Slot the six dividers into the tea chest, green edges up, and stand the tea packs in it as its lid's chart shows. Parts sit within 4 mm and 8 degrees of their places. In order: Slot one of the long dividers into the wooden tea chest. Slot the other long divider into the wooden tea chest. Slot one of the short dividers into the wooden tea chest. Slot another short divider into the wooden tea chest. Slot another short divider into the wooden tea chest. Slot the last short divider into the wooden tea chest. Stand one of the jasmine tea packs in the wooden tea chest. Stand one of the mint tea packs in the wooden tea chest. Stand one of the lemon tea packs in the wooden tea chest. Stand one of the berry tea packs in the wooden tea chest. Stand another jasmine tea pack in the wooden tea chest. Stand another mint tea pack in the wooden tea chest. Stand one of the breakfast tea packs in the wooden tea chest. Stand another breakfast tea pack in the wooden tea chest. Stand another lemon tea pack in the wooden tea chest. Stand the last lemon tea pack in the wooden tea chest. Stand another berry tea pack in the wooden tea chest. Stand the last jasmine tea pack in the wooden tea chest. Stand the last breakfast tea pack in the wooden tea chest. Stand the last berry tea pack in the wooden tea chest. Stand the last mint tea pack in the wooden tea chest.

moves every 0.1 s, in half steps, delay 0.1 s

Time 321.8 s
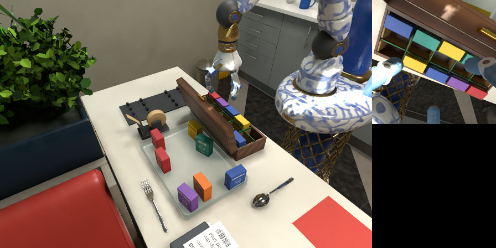C541 R524611422504600502465500594083t500450646i542525647m457524647e587504440

R415502485506570497500
R414502484507570499500
R414502482507570499500
R416502483508570497500
R422506486510568498500
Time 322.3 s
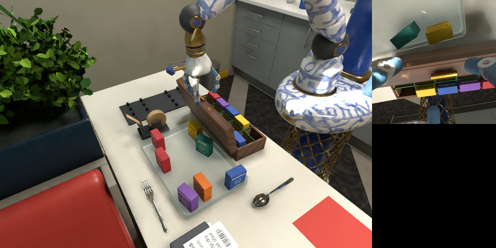C541 R501611418510599504529494596083t500450646i542525647m457524647e568516433

R429512485510568498500
R441522487512566499500
R457536491513560498500
R482566495514538496500
R504594497514514494500
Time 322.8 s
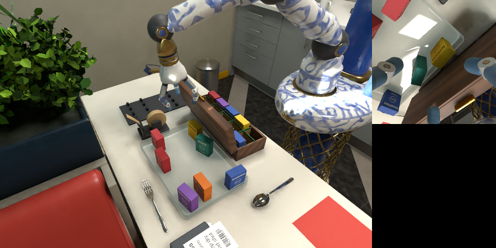C541 R484616415516599506578484561083t500450646i542525647m457524647e552534425

R524602501513500493500
R532592503510498494500e491522486
R529570506
R520548506503500499500
R510524503
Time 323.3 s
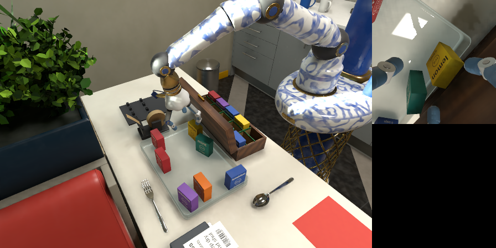C541 R490639415522596515580473554083t500450646i542525647m457524647e547543421

R504508500
R502500501
hold
hold
hold
R505510503i500499500m501500500
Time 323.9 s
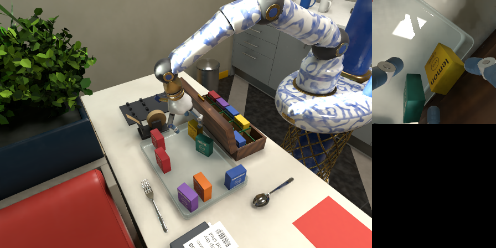C541 R491643416522596515580473554083t500450646i542525647m457524647e547543420

R511520506501498498500
R510526507
R510528507
R511526506
R509520505
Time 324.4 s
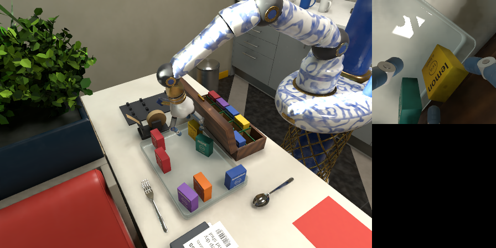C541 R493648417523596516579472554082t500450646i543524647m458524647e547544420

R505512503
hold
hold
hold
Ri493496500m507496500
hold
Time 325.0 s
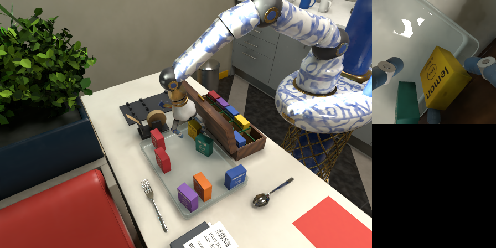C541 R494651418523596516579472554082t500450646i542524647m458524647e547545420

hold
hold
Ri495498499m504498499
Ri494498499m506498499
Ri492498498m507498498
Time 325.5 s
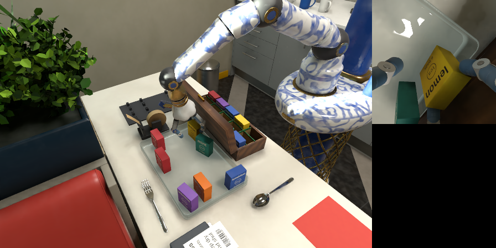C541 R494650418523596516579472554074t500450646i537521647m463521647e547545420

Ri491498498m509499498
Ri490499498m510499498
hold
hold
R495484497
R489464494
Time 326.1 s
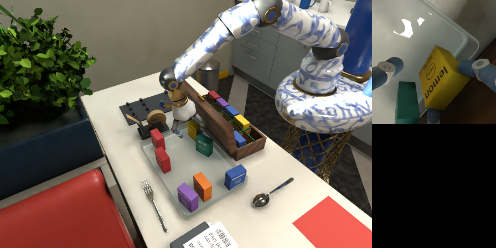C541 R494651418523596516579472554073t500450646i536520646m463520646e547545420

R481440490
R475422487
R470414484501494498500
R465412484504484497500
R460414481506464497500
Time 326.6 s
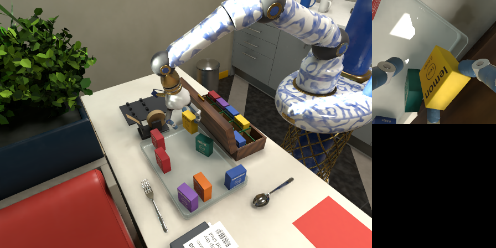C541 R489634415523596516578472555073t500450646i536520646m463520646e548542420

R458418480510444494500
R463426485515434490500
R470432493515434488500
R483438507512434486500
R495444522506436485500
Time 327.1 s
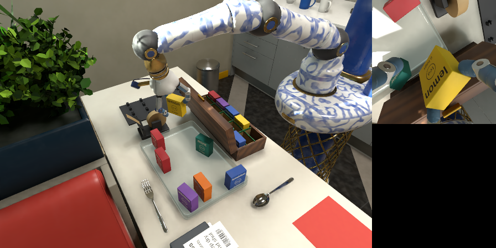C541 R478613412517592534543462582073t500450646i536520646m463520646e545551415

R514452541496436486500
R530458559488436489500e561374548
R551464574485434490500e577368565
R561470582487434491500e584382571
R566476585489436492500
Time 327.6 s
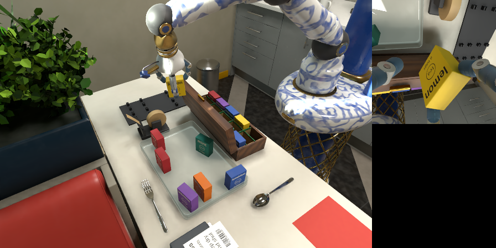C541 R483601424504593536485465592073t500450646i536520646m463520646e557528423

R567478587490436493500
R568478590490434493500
R567476587492434494500
R565478586496434495500
R563486583496434498500
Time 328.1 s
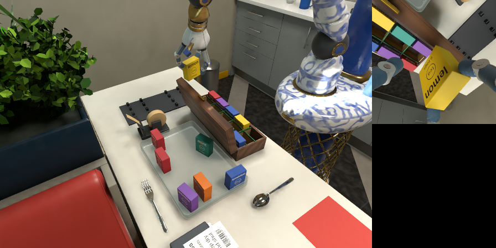C541 R500595447490596526432474569073t500450646i536520646m463520646e582506441

R558500575498432499500
R551518563500432500500
R539542546503434499500
R531562532503434499500
R523582521502432501500
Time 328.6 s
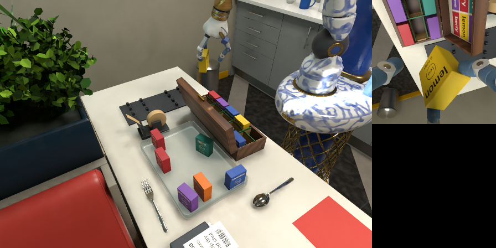C541 R514598464477596515405475517073t500450646i536520646m463520646e600500447

R519596512501432503500
R513600505503438504500
R511592501504444505500
R509572500504460505500
R506550501501478503500
